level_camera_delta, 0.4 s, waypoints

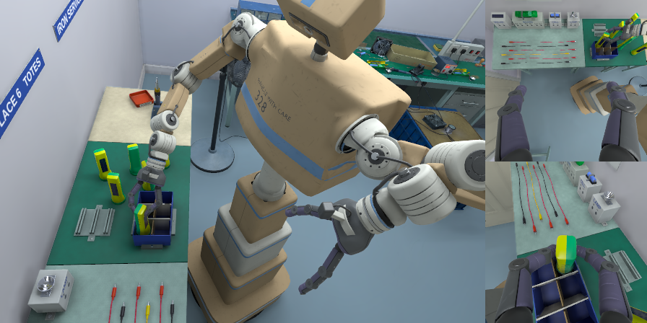R -184 889 525, -19 65 -74, -97 0 24, 23, tips 0 -20 145, 0 19 146. L 195 510 252, -50 87 2, -9 -7 99, 126, tips 0 75 146, 0 -74 147. Base. Camera 1076, 13 74 66, 99 -17 0

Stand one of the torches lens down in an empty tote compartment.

R500538500500500500485t500525488i500464481 L500500500500500500500 B500500500
